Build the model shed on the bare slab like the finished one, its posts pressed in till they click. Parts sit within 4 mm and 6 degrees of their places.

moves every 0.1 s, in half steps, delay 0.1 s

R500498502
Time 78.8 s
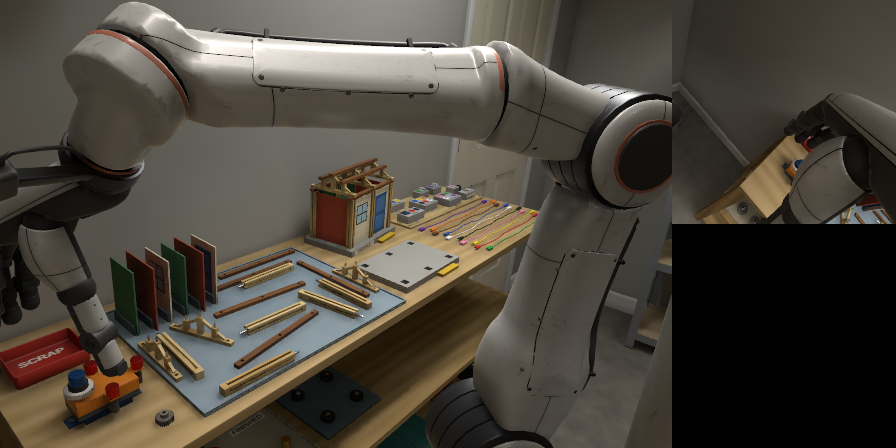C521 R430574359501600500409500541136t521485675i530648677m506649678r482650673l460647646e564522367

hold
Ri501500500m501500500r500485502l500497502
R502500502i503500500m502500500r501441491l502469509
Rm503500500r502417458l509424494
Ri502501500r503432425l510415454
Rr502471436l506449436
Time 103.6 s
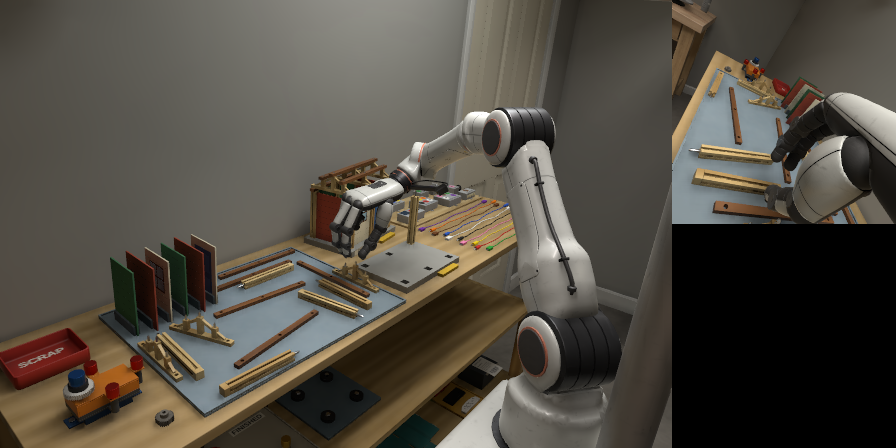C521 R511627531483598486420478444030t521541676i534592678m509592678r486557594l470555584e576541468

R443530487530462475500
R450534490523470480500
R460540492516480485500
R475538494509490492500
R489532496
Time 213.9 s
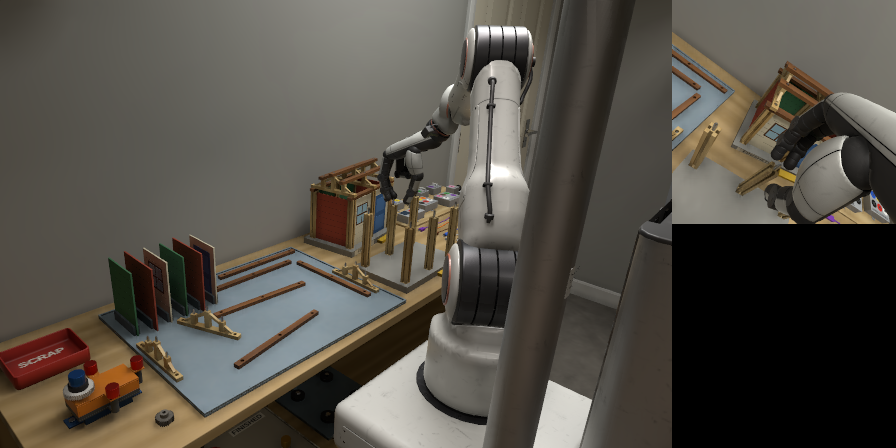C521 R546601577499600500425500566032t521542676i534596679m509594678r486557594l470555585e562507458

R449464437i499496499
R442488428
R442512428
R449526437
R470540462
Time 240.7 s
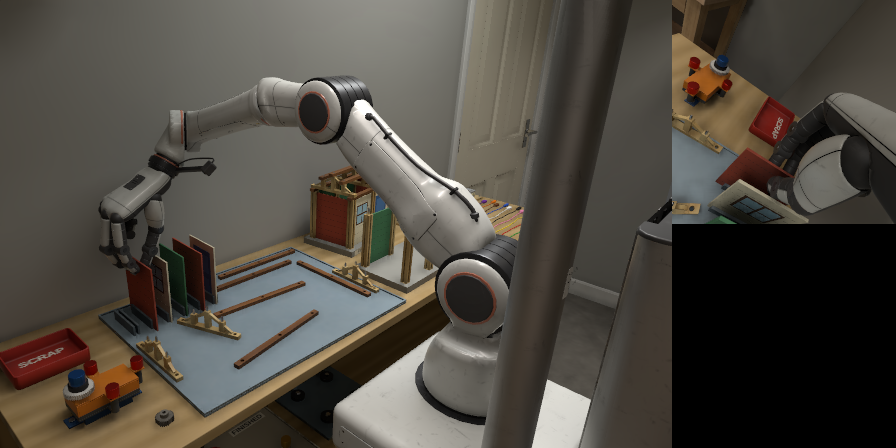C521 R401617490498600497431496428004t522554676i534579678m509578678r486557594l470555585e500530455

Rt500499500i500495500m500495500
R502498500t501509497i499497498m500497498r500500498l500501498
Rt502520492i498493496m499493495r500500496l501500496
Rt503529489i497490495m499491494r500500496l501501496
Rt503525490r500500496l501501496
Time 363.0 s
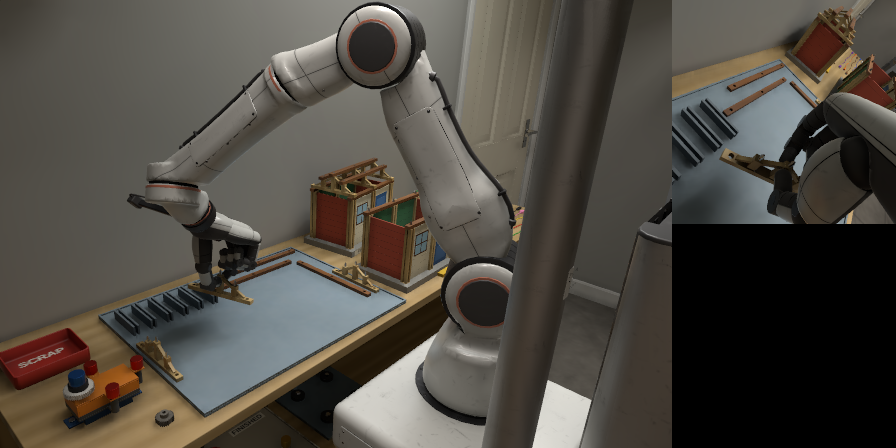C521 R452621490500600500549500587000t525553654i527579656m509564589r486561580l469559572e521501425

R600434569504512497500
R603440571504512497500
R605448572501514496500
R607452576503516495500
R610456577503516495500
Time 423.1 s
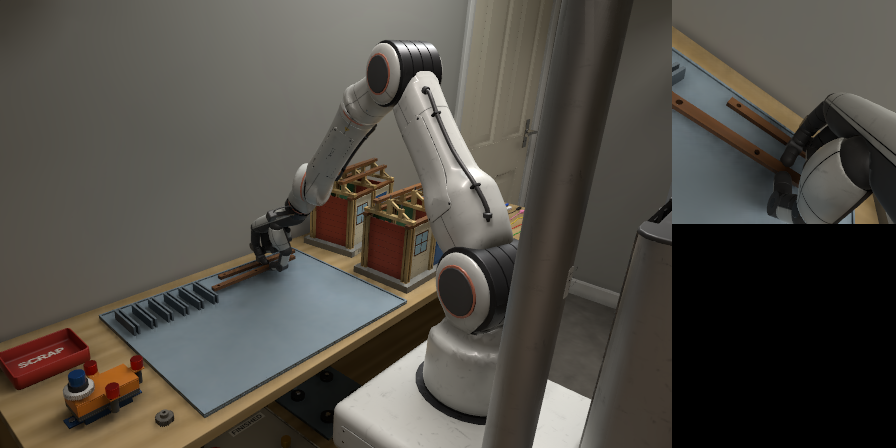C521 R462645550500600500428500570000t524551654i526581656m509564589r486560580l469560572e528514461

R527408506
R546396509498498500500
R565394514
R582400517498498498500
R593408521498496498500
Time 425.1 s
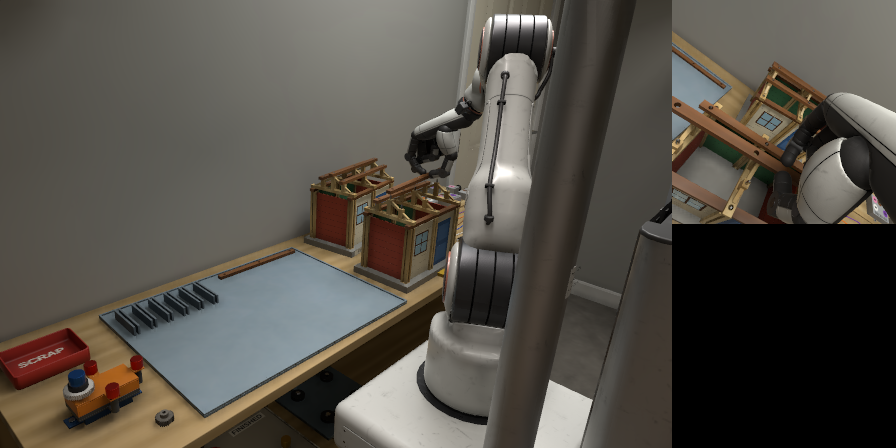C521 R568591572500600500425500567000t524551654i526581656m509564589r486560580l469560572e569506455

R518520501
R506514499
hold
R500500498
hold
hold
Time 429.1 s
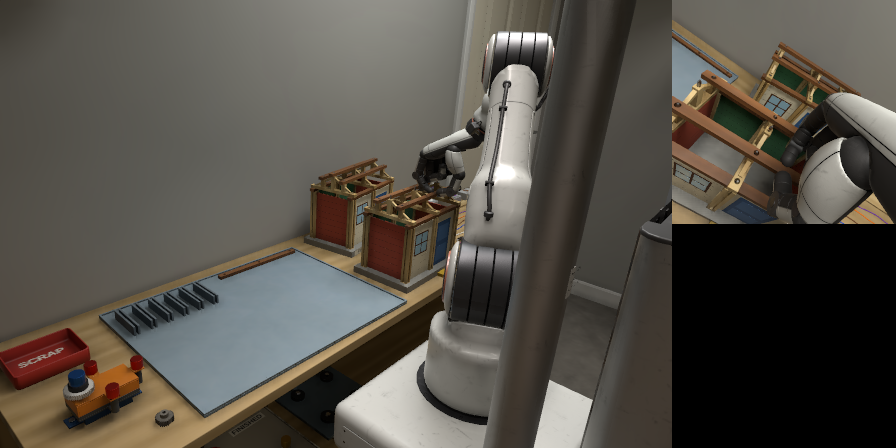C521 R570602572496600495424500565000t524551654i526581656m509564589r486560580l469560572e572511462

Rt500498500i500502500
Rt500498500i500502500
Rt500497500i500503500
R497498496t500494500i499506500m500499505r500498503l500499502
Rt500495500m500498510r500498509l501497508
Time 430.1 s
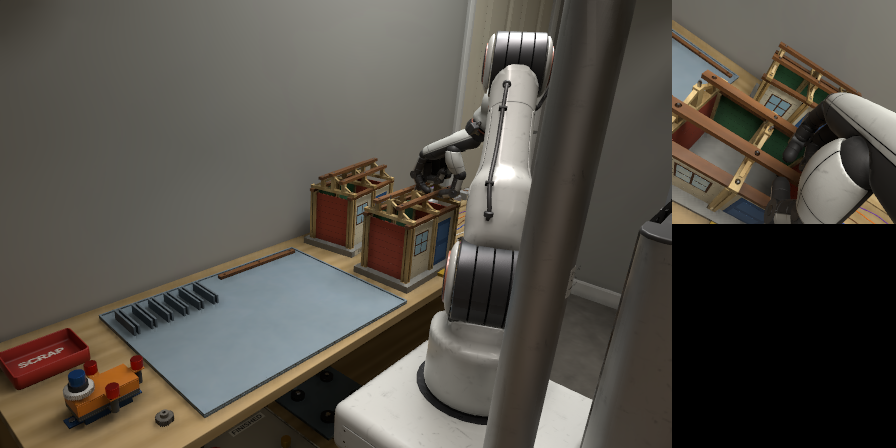C521 R569602572496600495424500565011t524543654i525590656m509561602r486558590l470556583e572511462

R500480498r500500503l500500501
R495466497m500501502
R487450494
R464446492
R433458485
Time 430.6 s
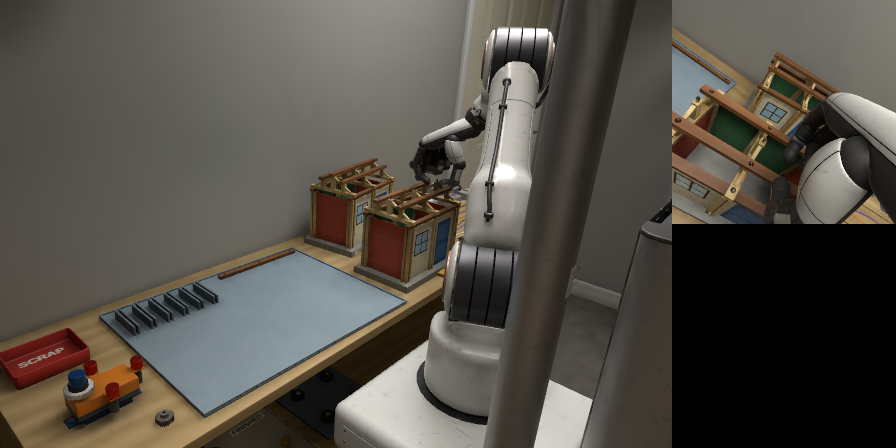C521 R564591571496600495424500565011t524543654i525590656m509562605r486557593l470556584e570508459

R408478481
R387494478
R379510477502502500500
R377522477
R375530476504502499500
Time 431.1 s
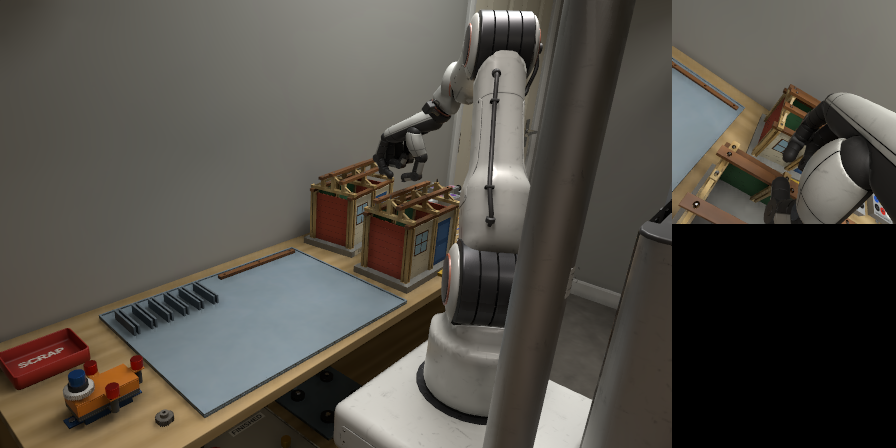C521 R536592567497600495425501566011t524543654i525590656m509562605r486558593l470556584e559503452

R377538477504502499500
R379542479504502499500
R383546480
R383552480504502499500
R386558484
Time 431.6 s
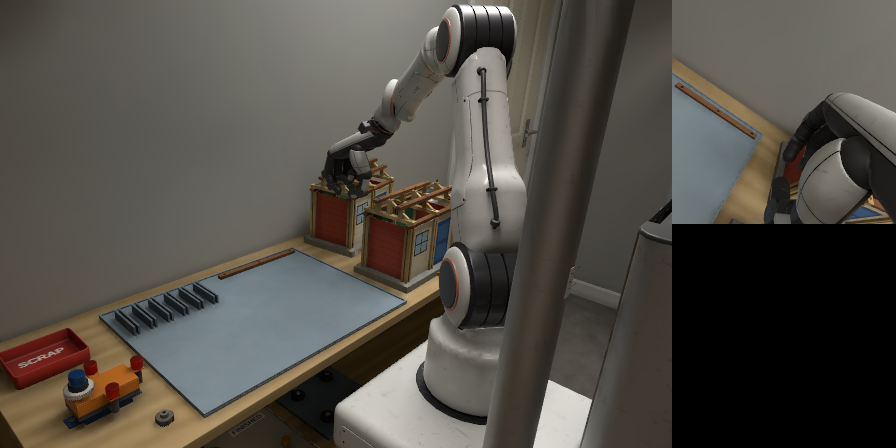C521 R503605563499600497426501567011t524543654i525590656m509562605r486558593l470556584e549503451

R386562486504502501500
R389568488504502501500
R393572489
R398576494504502499500
R409578499
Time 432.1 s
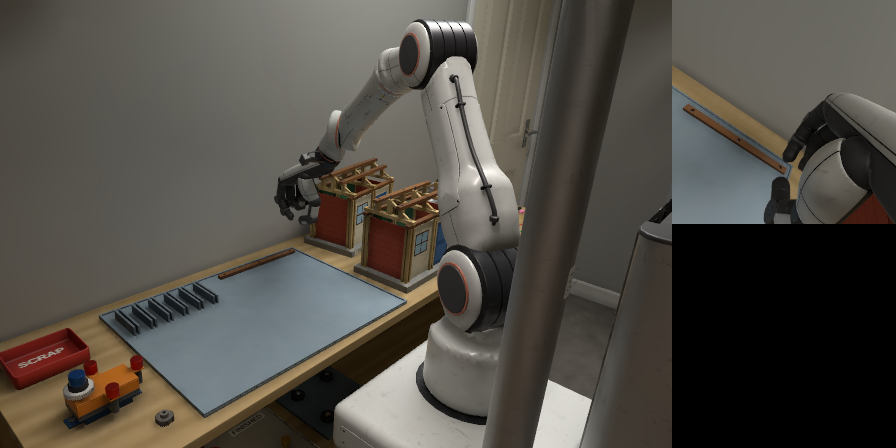C521 R471626561501600498427502569011t524543654i525590656m509562605r486558593l470556584e536510459

R421578503
R434578507503502504500
R453570510
R471556511
R485538510
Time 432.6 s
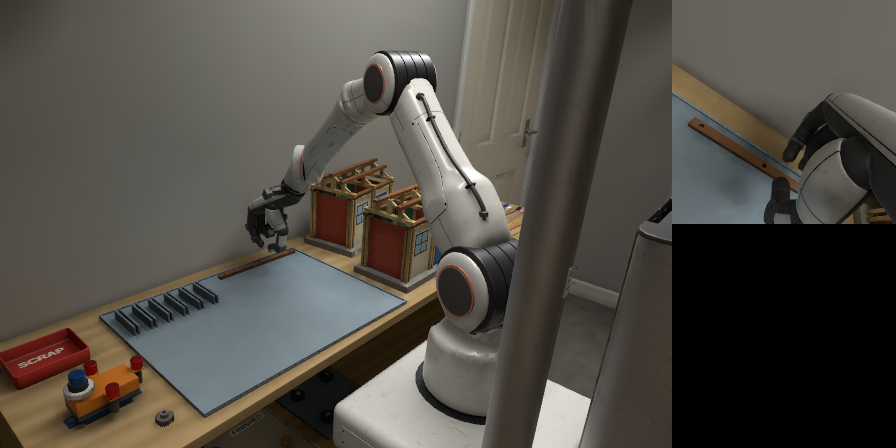C521 R457644563500600499428501569011t524543654i525590656m509562605r486558593l470556584e525522468

R493524507
R498512502
R502504500
R502500500
hold
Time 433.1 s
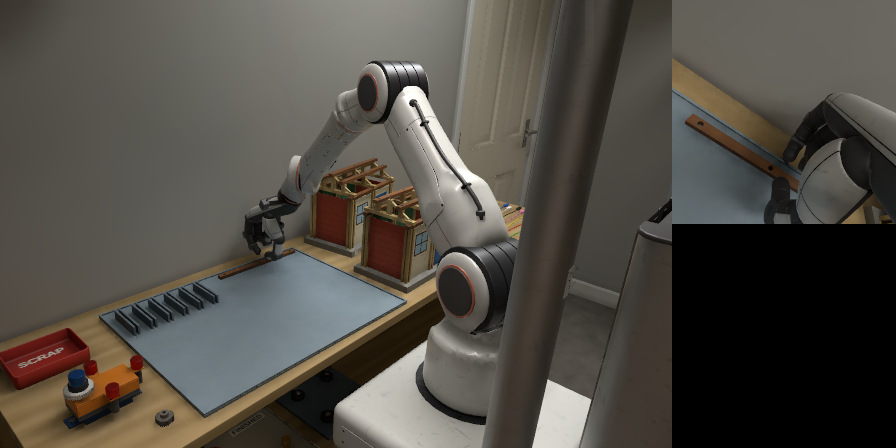C521 R456647564500600499428500569011t524543654i525590656m509562605r486558593l470556584e524524470

hold
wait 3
R504498499
hold
R504498499
hold
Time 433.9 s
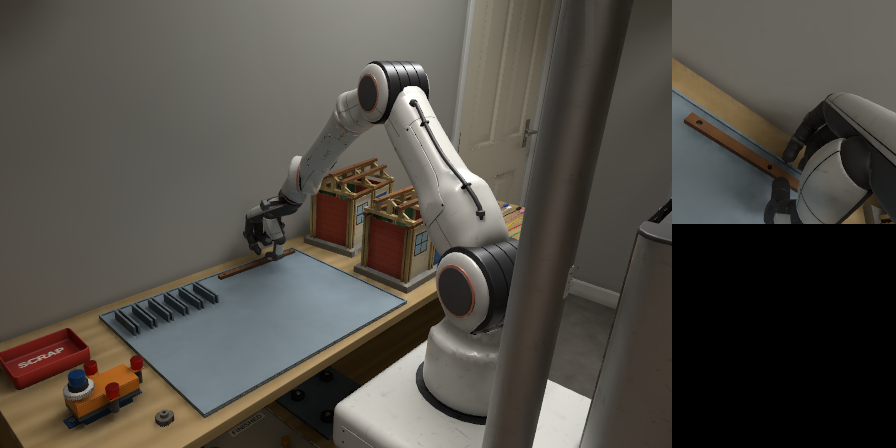C521 R457647564499600499428500569011t524543654i525590656m509562605r486558593l470556584e524524470

hold
R502506498
R502514500502500498500
R502520500
R502518498
R502512498
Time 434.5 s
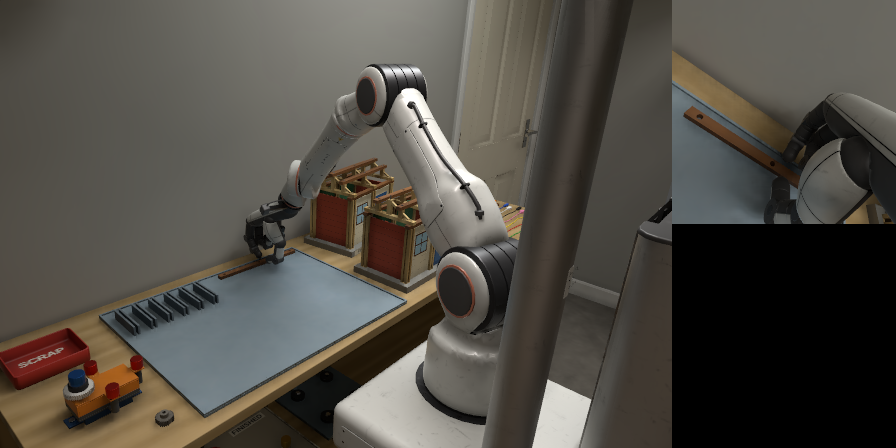C521 R457651565501600500428500569011t524543654i525590656m509562605r486558593l470556584e524526471

R502502498
R507500493
R512500488
R514498488
R512498488
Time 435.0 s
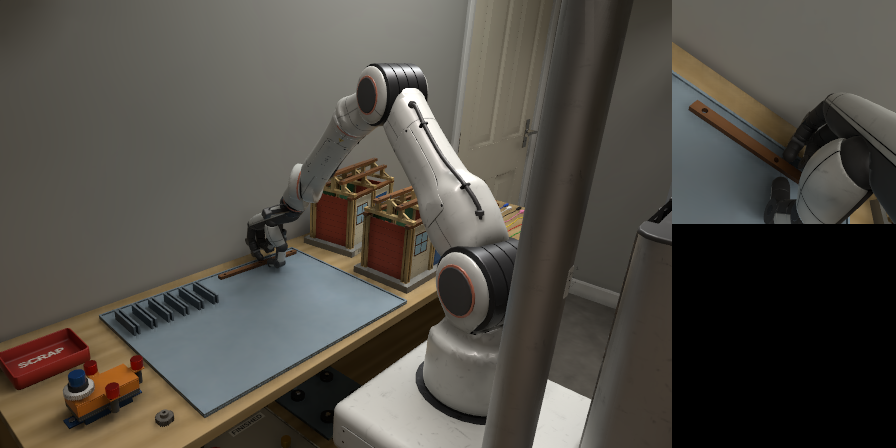C521 R459652563500600500428500569011t524543654i525590656m509562605r486558593l470556584e524524470

R509498491
hold
R500502502
R498508502
R498506500
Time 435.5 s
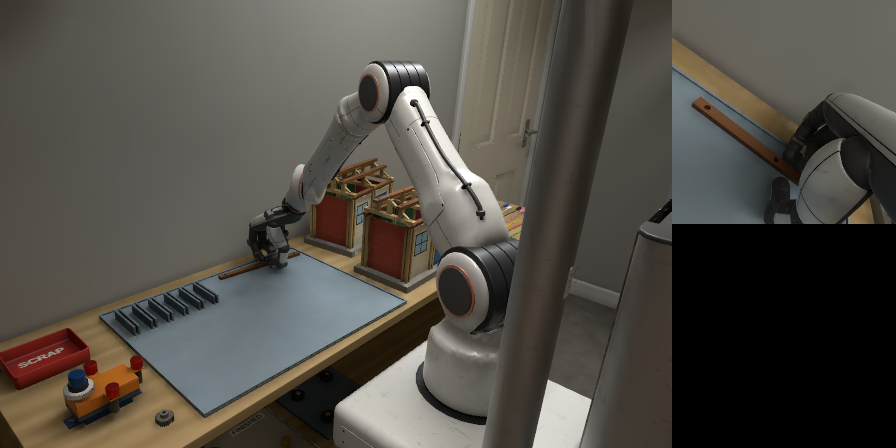C521 R459653562500600500428500569011t524543654i525589656m509562605r486558593l470556584e525524470

hold
hold
Rt500505500i500496501
hold
hold
Rt500503500i500495500
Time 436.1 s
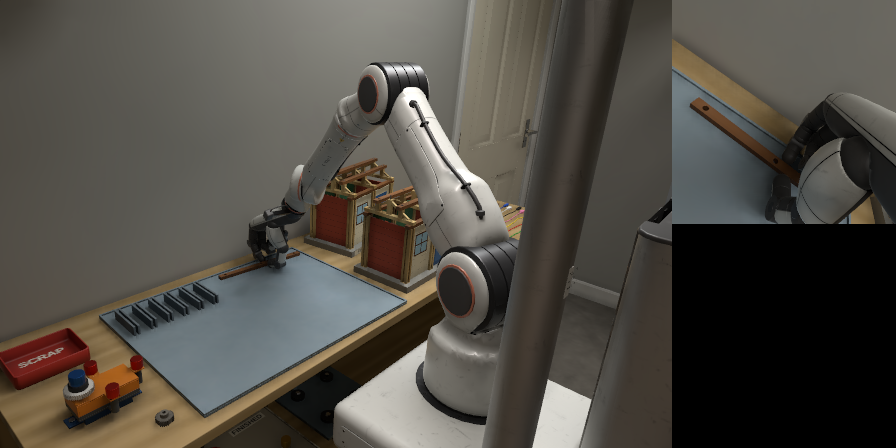C521 R459653563500600500428500570005t524548654i525586656m509562605r486558593l470556584e524525470

hold
Rt500502500i500495500
Rt500503500i500495500
R502504498t500499500i500499500
Rt501504498i501496498m500500498r500500499l501500499
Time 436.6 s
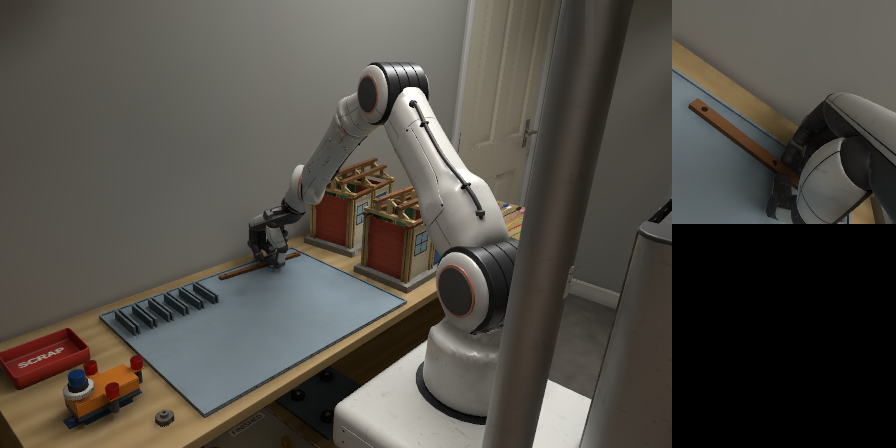C521 R459653563500600500428500570001t524549655i526582656m509562605r486558593l470556584e524525470

Rt502510495i502491495m500499495r500500496l501500496
R503504495t502514493i503487493
Ri502488494m500500495r499500496l501501496
R501504496i502487494m500500495r499500496l501501496
Rt501513494m500500496r500501496
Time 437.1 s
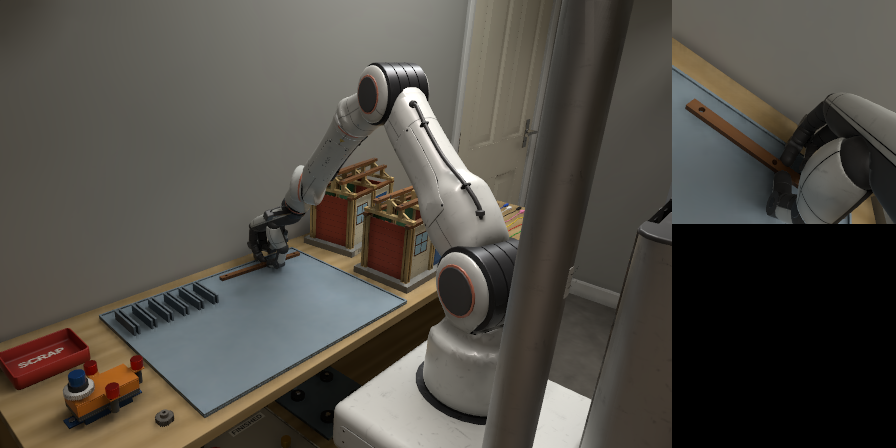C521 R459653563500600500428500570000t525551654i526581655m509562597r486557587l470557578e524525470

R502504498m500500496r500501496l500501497
Rm500500496r500501496l500501497
Rm500500496r500501496l500501497
Rm500501496r500501497l500501497
hold
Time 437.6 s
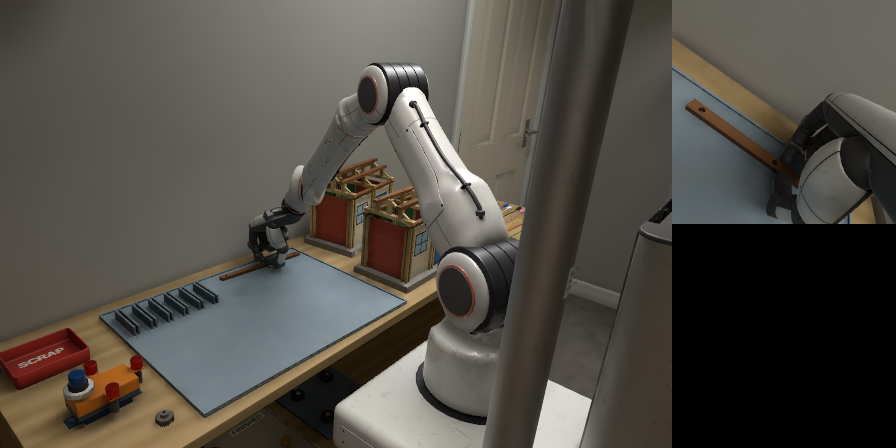C521 R459653563500600500428500570000t525551654i526581655m509562591r486559581l469558574e524525471

Rm500502498r499502498l500501498
hold
R502498498
R502500498
R502492498
R502480498
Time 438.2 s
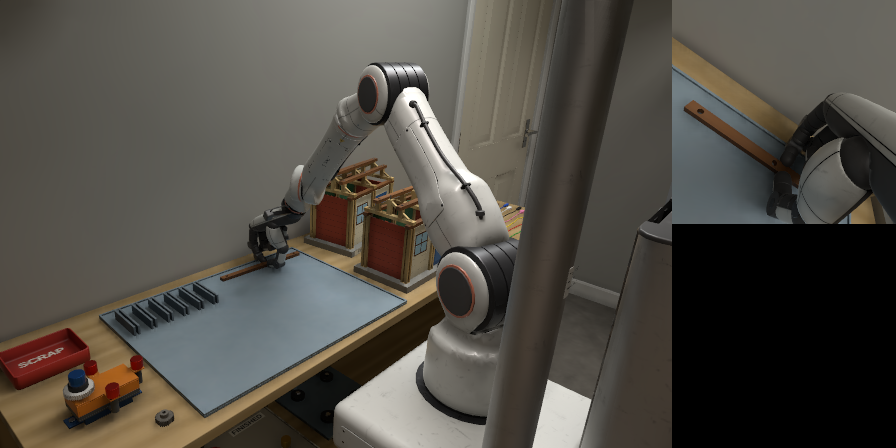C521 R459653562501600500428500569000t524551654i527581656m509564589r486560580l469560572e524524470

R504456497
R508434497
R519414493
R536400486
R556390481
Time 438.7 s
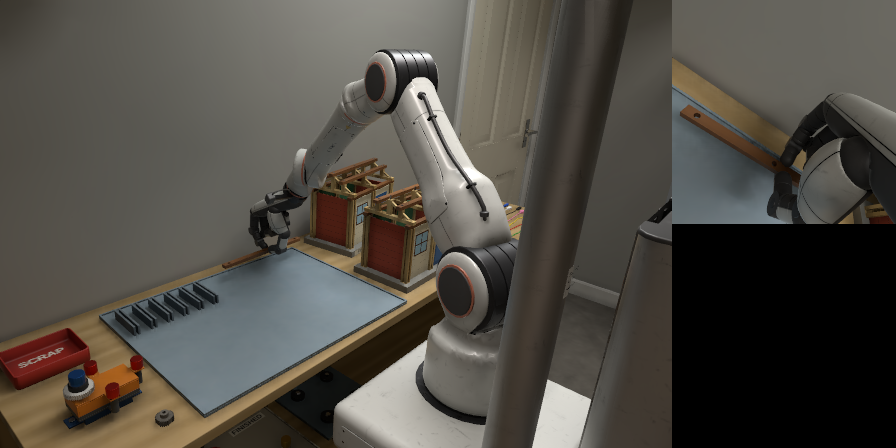C521 R463634561500600501428499570000t524551654i527581656m509564589r486560580l469560572e530514462

R573394474498498500500
R589400471
R600406470498498498500
R607418473t503514494r500501499
R614426478496498499500
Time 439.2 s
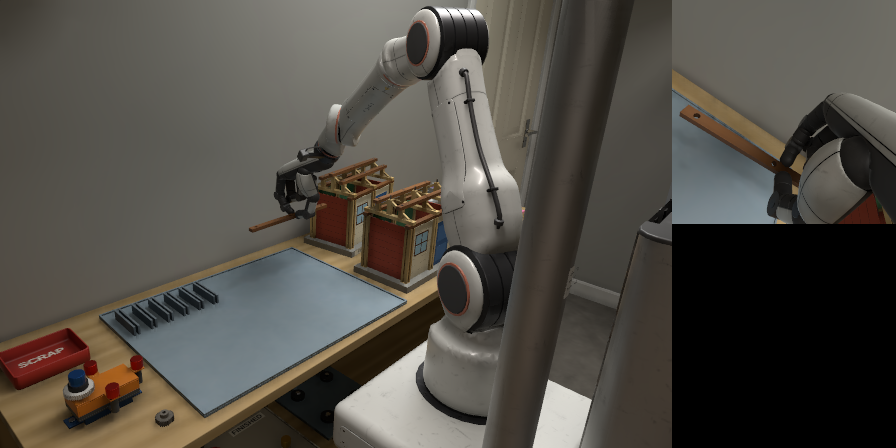C521 R487608554499600502428498569000t524551654i526581656m509564589r486560579l469560572e545500444

R619432485496496499500
R624438492
R628444502
R628450516
R631456532498498498500
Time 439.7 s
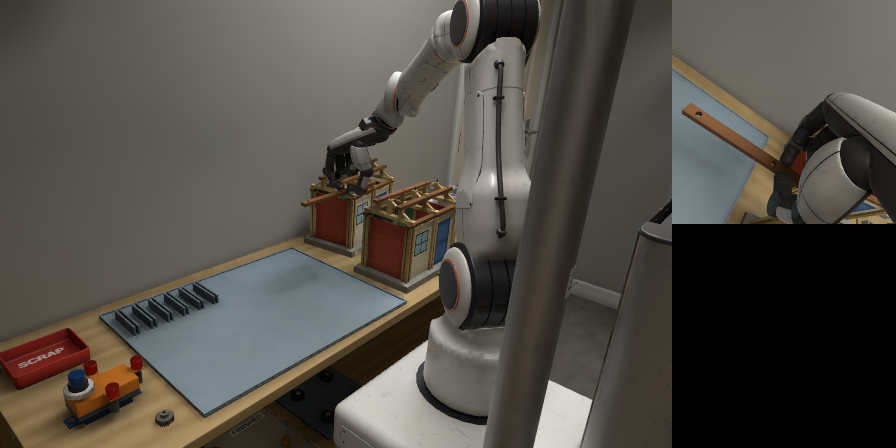C521 R516593552499600501426498568000t524551654i526581656m509564589r486561579l469560572e555496435

R626466542
R618474556497498496500
R606482564497498496500
R593494564
R578506556
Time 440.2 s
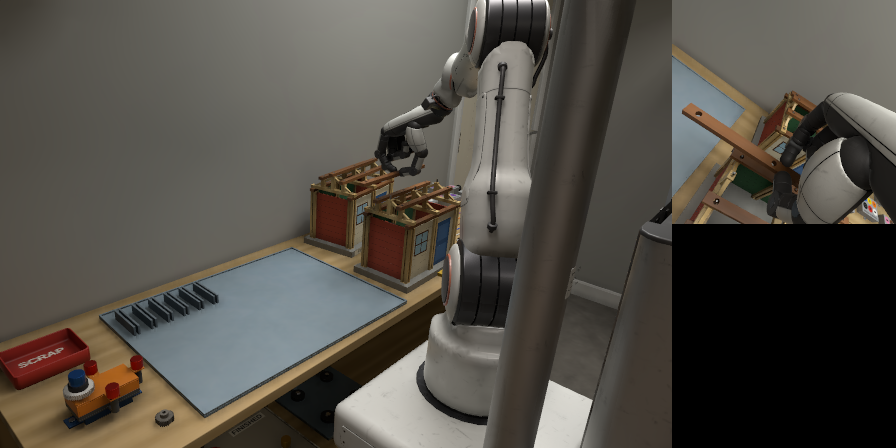C521 R551585567499600500425500566000t524551654i526581656m509564589r486561579l469560572e563501448

R553514540
R528520524
R512518510
R504510501502500500500
R500504498
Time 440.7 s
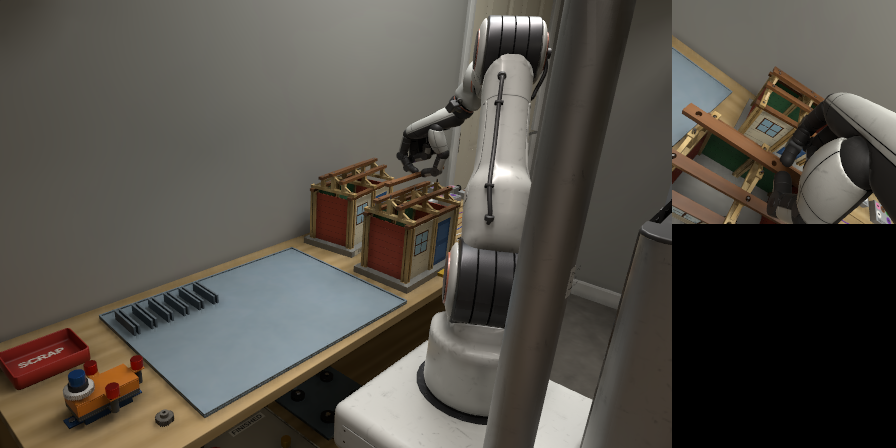C521 R559590573500600499425500566000t524551654i526581656m509564589r486561579l469560572e566506456

hold
hold
hold
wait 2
R499498496
R497498494
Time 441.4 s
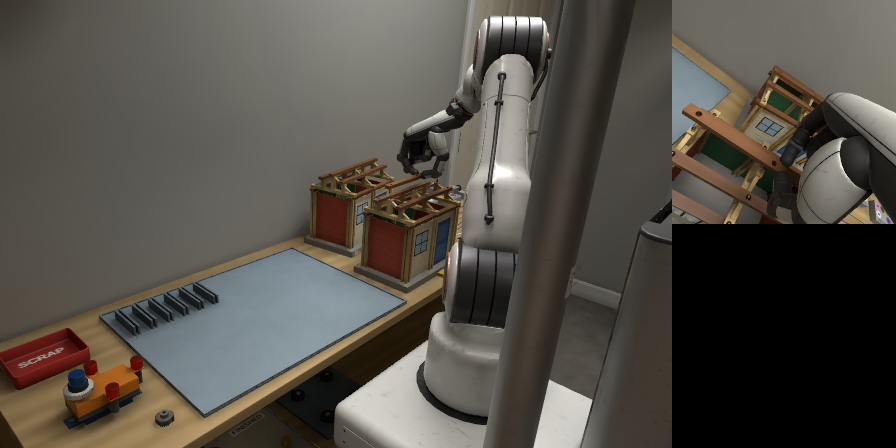C521 R559590573500600500425500566000t524551654i526581656m509564589r486561579l469560572e566506455

hold
hold
hold
R500504500498498500500
R500510500
R502514502498498500500
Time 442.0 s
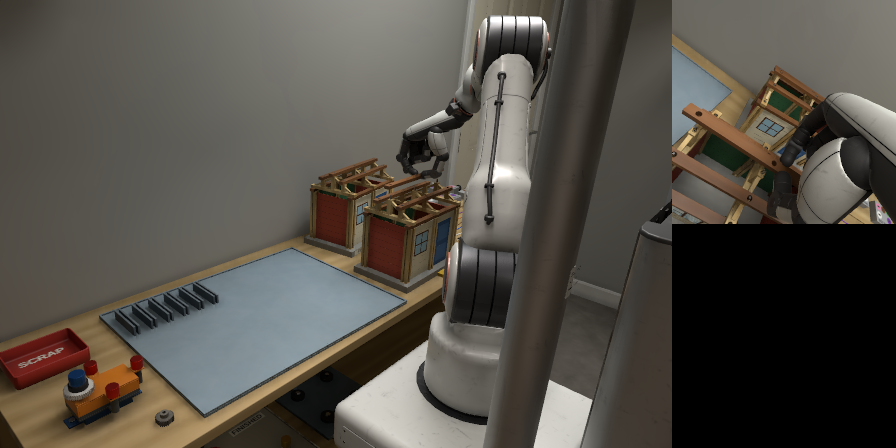C521 R558591573500600499425500566000t524551654i526581656m509564589r486561579l469560572e566506456

R502512500498498500500
R500510498
R498504498
R500500498t504514493i502488494
hold
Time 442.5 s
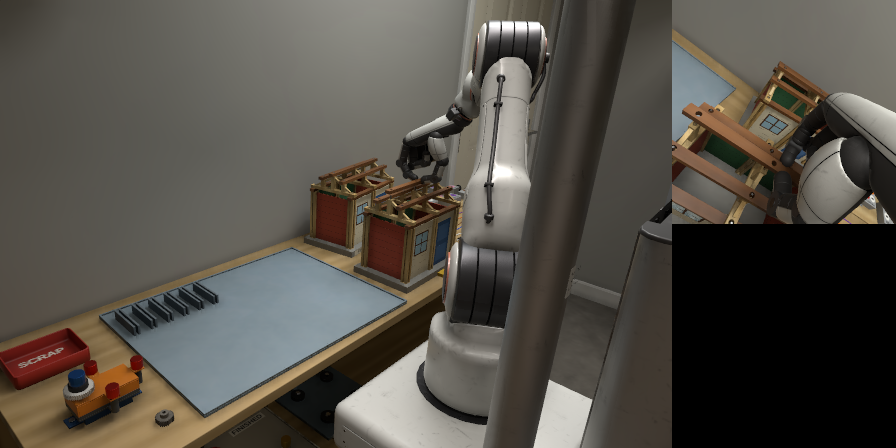C521 R559594574499600498424501565000t525551654i527581656m509564589r486561579l469560572e566507458

R499498496
hold
hold
hold
hold
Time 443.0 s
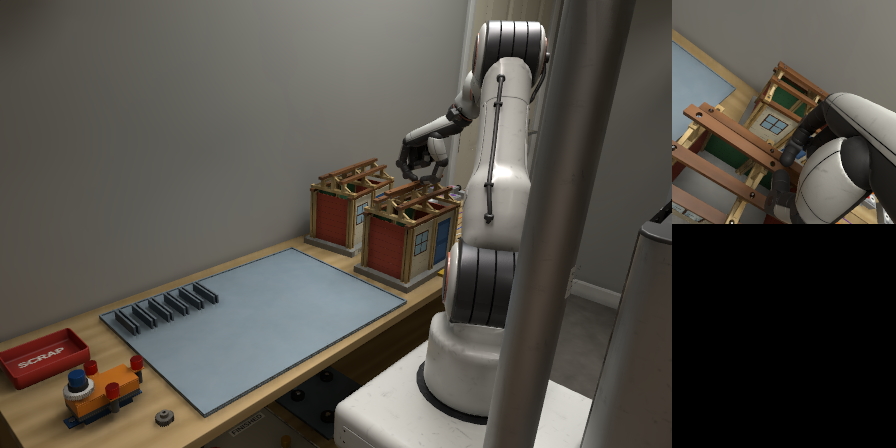C521 R559594573499600498424501565000t527552654i527581656m509564589r486561579l469560572e566507458

R500496498
R500492498
R500488498
R499484496
R499482496
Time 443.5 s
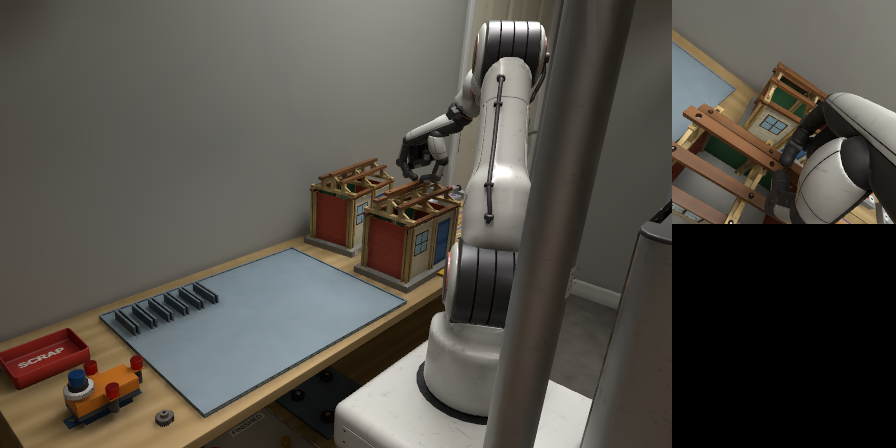C521 R559593574499600498424501565000t527552654i527581656m509564589r486561579l469560572e566507458

R500482498t500513493
R500486498
R500490498
hold
hold
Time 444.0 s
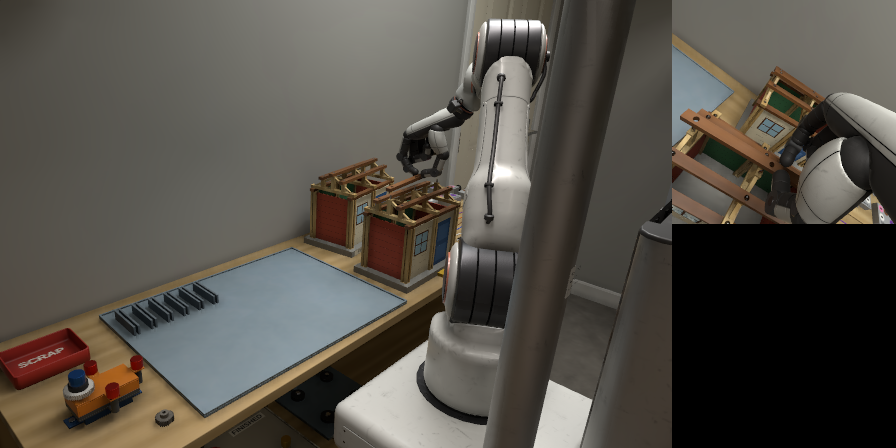C521 R559589574499600498424501565000t527552654i527581656m509564589r486561579l469560572e566507457

hold
R499504496496500499500
R499510496494502499500
R500514498494502501500
R500512498494502501500
R500510498
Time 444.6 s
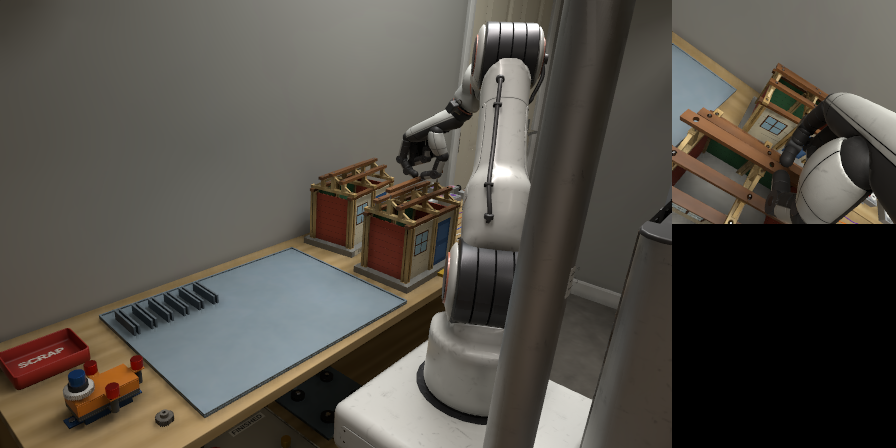C521 R559592573499600493425504566000t527552654i527581656m509564589r486561579l469560572e567508460

hold
R499500496
hold
hold
hold
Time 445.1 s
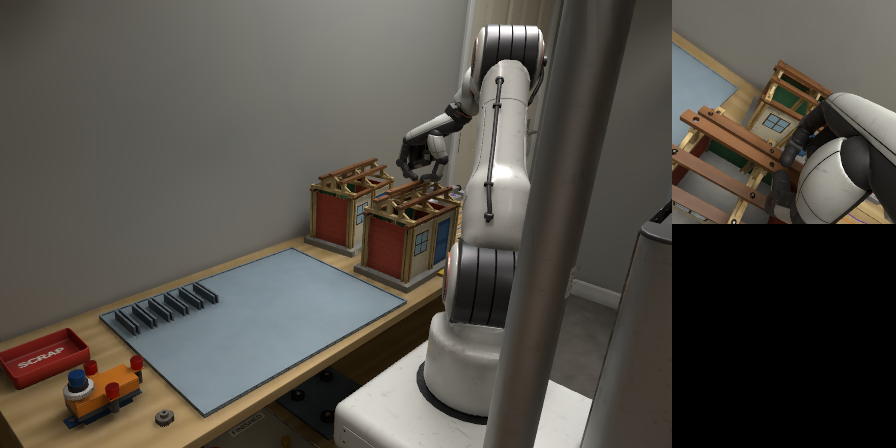C521 R559593573499600493425504566000t527552654i527581656m509564589r486561579l469560572e567509460

hold
R498498500
R498500500
R498504498
R499508496
R499510496
R500510498
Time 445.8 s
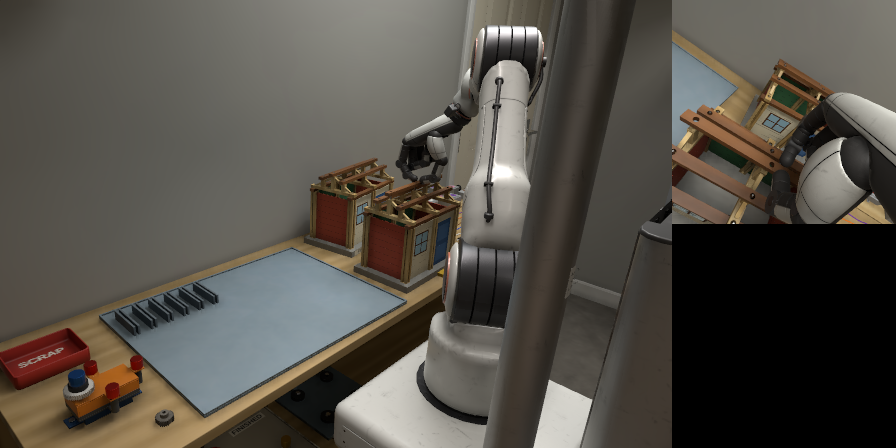C521 R559595573499600493425504566000t527552654i527581656m509564589r486561579l469560572e567509461

R500510498
R500508498
R499504496
Rt499513493
hold
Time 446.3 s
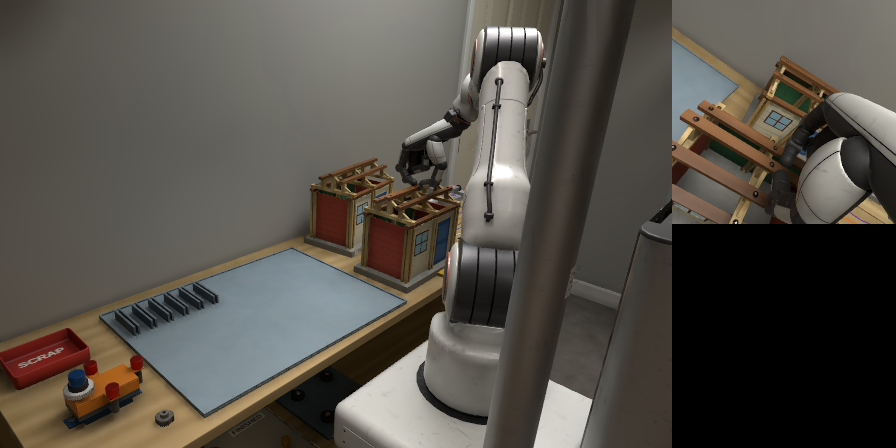C521 R559597574499600493425504566000t527552654i527581656m509564589r486561579l469560572e567509461

hold
Rt500507496i501493496
Rt500501500i500499500
Rt500499500i500501500
Rt500498500i500502500
Rt500497500i500503500
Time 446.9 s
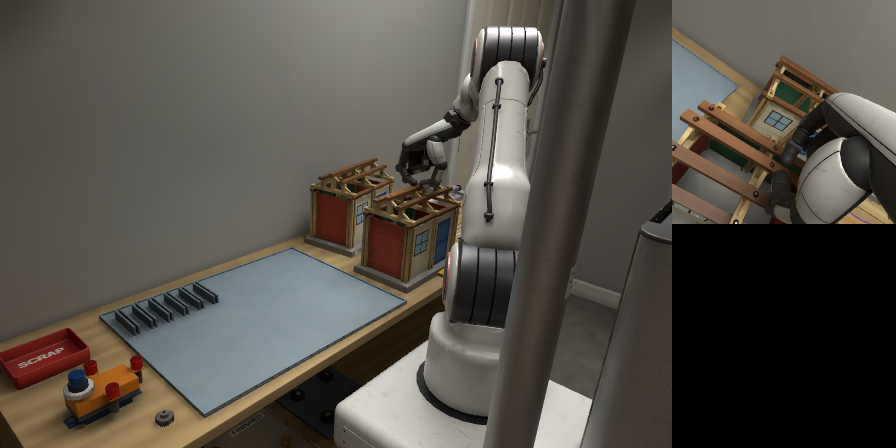C521 R559597573499600493425504566001t527551654i527582656m509564589r486561579l469560572e567509461

Rt500497500i500503500
Rt500493500i499508500m500499505r500499502l500499502
Rt498487501i498512500m500499508r500497509l501497508
Rt497484503i497516502m500500508r500499507l501498505
Rt494486507i496514507m500500508r500499504l502497505
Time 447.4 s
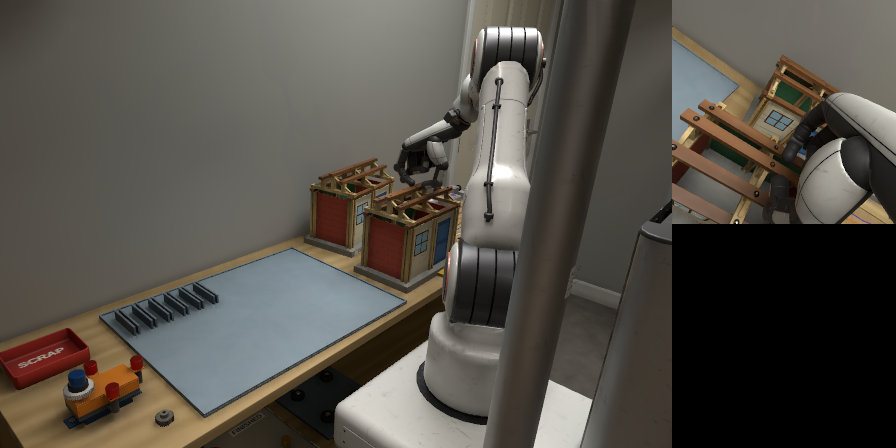C521 R559597573499600493425504566022t525536656i525596657m509563597r486558586l469557578e567509461

Rm500499507r500500503l501498504
R500498498m500499506l501498504
Rr500500503
R500496498r500500503l500500502
R500488498t501500500r500500503
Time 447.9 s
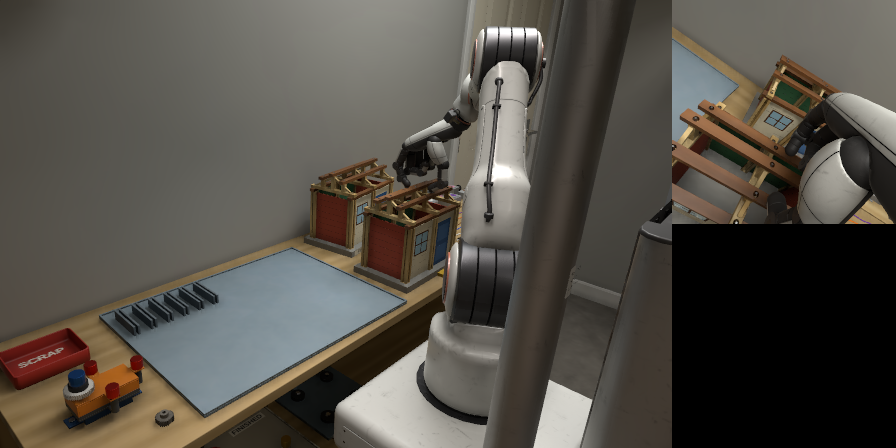C521 R559597574499600493425504566034t520528662i522605663m509562605r486558591l470554582e567509461

R499478496l500501502
R499464496t501500500r500499502
R499446492
R501430480
R502418461
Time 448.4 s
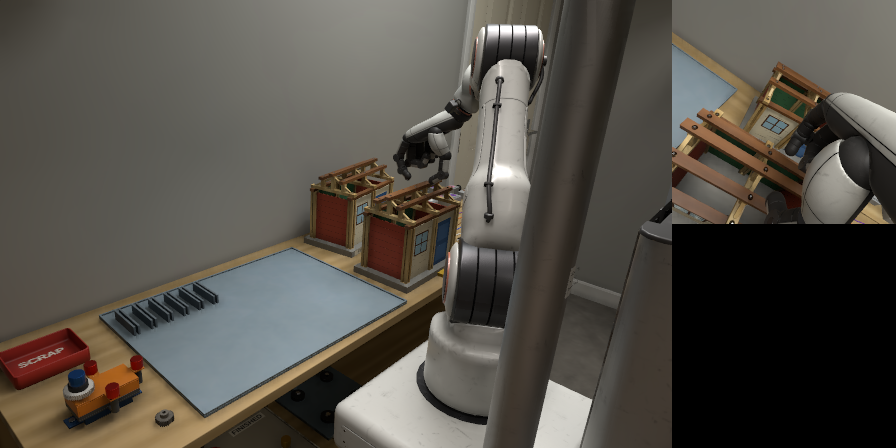C521 R558586572499600493425504566034t521528662i522605663m509562605r486557594l470555584e566507458

R505420441
R506434422
R506452414
R505468420
R504484435
